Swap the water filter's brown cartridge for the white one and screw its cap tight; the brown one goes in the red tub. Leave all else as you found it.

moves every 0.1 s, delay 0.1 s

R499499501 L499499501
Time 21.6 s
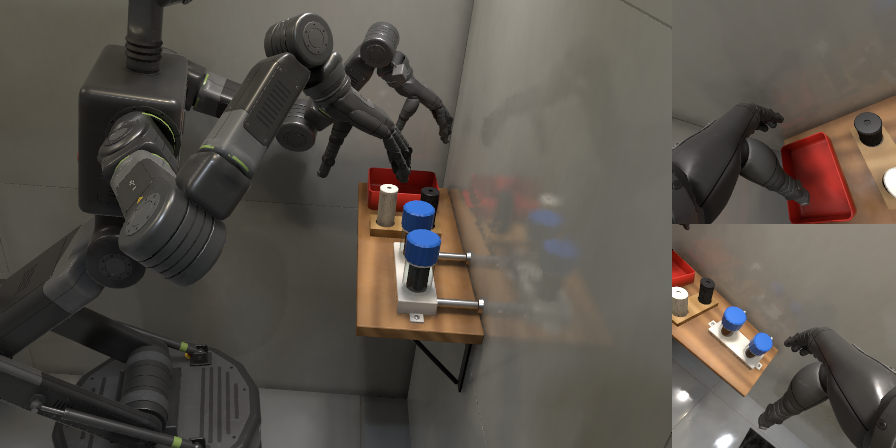C531 R517607457500600500599500514096t515488623i521606624m504606625r487607622l472604602e457602398 L555633554500600500401500485096t515512623i521394624m504394625r487393622l472396602e488641583

hold
Li501500500r500511501l500502501
Li502500500m501500500r500542494l502524507
Lm502500500r502564467l506554496
Li502500500r503552448l507562468
Lr502525456l504538454
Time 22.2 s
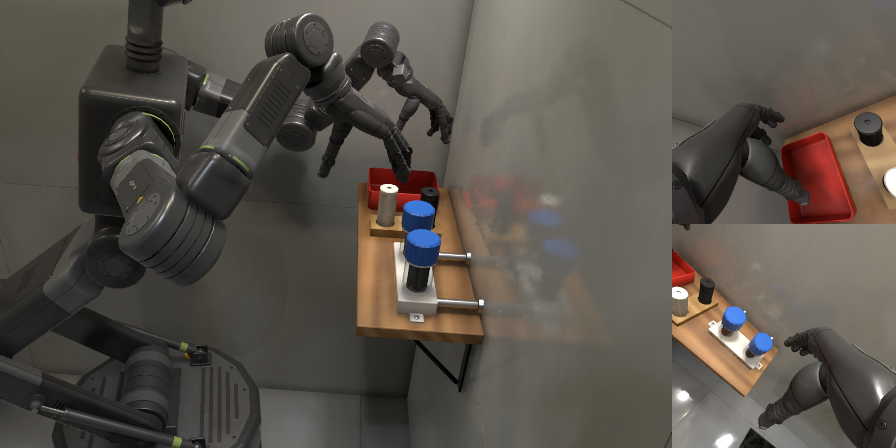C531 R517607457500600500599500515096t515488623i521606624m504606625r487607622l472604602e457602398 L555633554500600500401500485096t515512623i523395624m505394625r488449604l476436606e488641583

Ll502512462
Lr500500495l500500484
Lr500499495l501500495
B500497498
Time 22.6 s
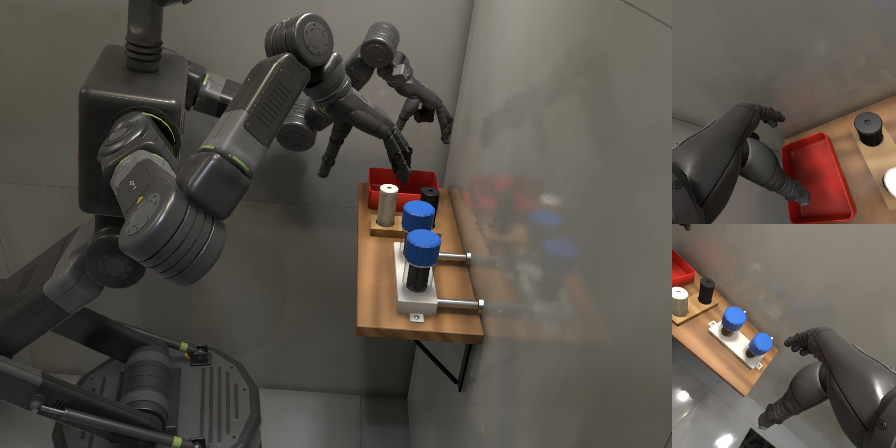C531 R517607457500600500599500515096t515488623i521606624m504606625r487607622l472604602e457602398 L555633554500600500401500485096t515512623i524395624m506394625r490461570l478461561e488641583

B498490493
Ll500500499 B496480486
B494470479
R498499496 B493460473
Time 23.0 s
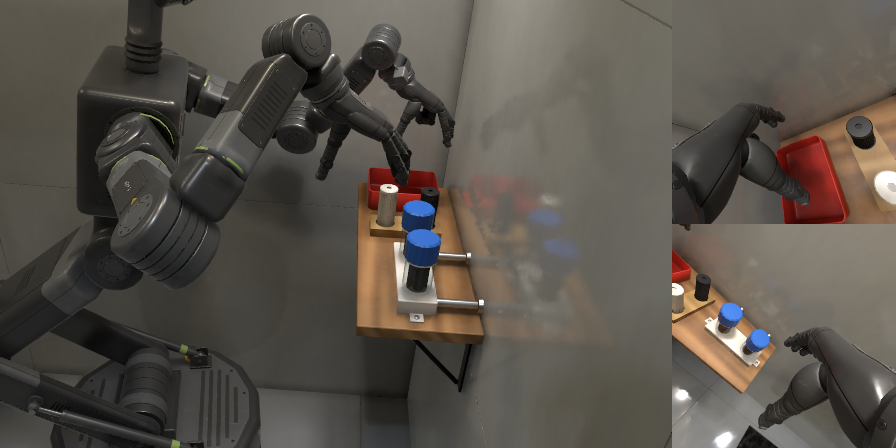C531 R515607450500600500599500512096t515488623i521606624m504606625r487607622l472604602e452602389 L556633545500600500401500488096t515512623i524395624m506394625r490460567l479461560e489641573

B491453468
B489447463
B488443460
B487440458
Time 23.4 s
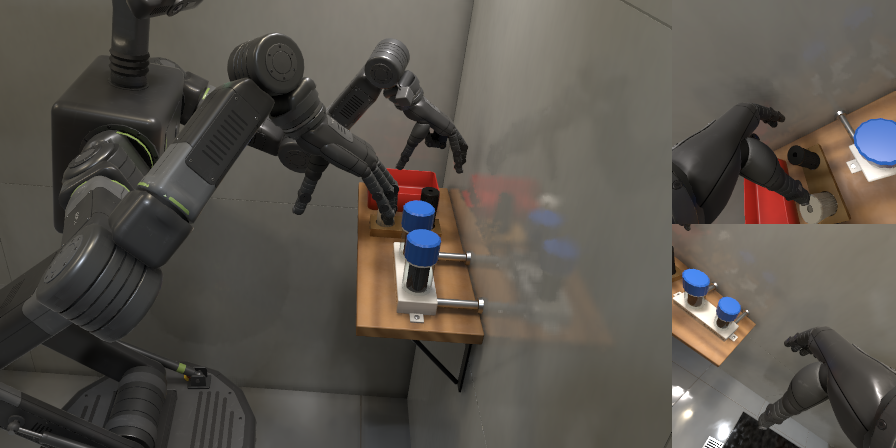C531 R505607418500600500600500502096t515488623i521606624m504606625r487607622l472604602e436602363 L555633509500600500400500498096t515512623i524395624m506394625r490460566l479461560e492641542

B487440458
B487439457
B489443460
B489447463
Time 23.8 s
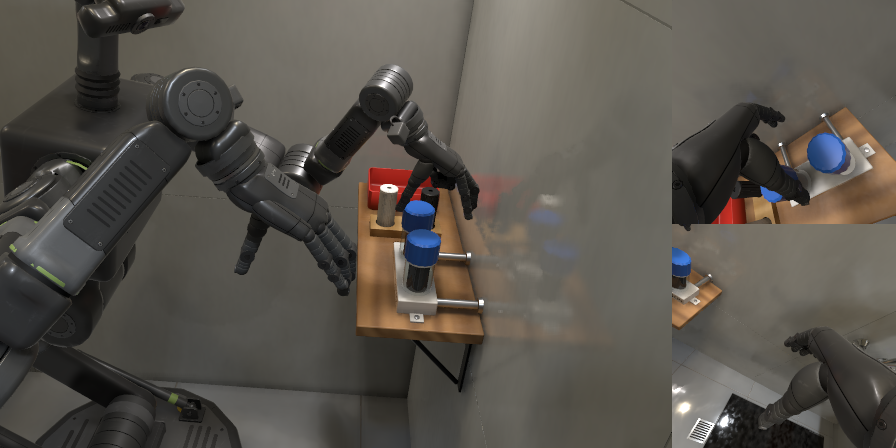C531 R489607381500600500599500490096t515488623i521606624m504606625r487607622l472604602e414602335 L550633465500600500400500510096t515512623i524395624m506394625r490460566l479461560e491641506

B491454468
B492461473
B494470479
B496480486
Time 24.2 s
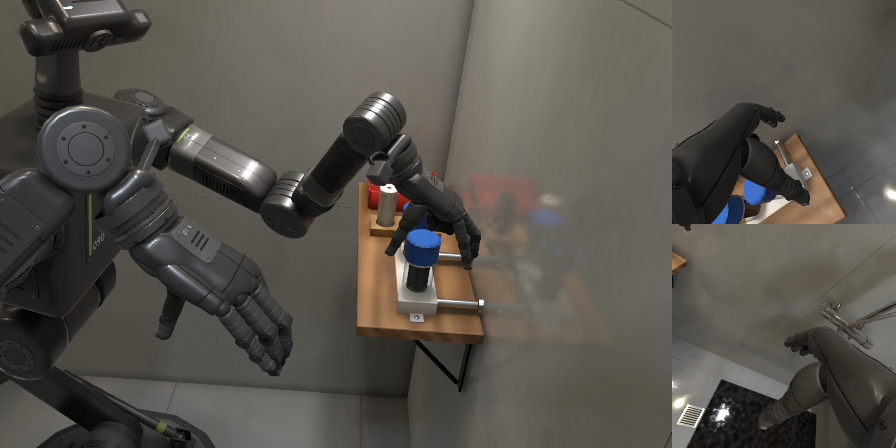C531 R474607355500600500598500481096t515488623i521606624m504606625r487607622l472604602e398602318 L542633434500600500402500519096t515512623i524395624m506394625r490460566l479461560e488641482

B498490492
hold
hold
hold
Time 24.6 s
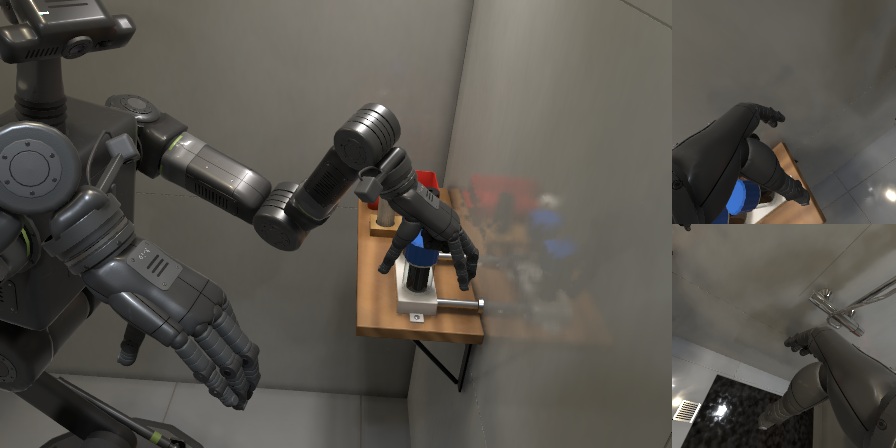C531 R471607350500600500598500479096t515488623i521606624m504606625r487607622l472604602e396602316 L541633428500600500402500521096t515512623i524395624m506394625r490460566l479461560e488641479

hold
hold
hold
hold
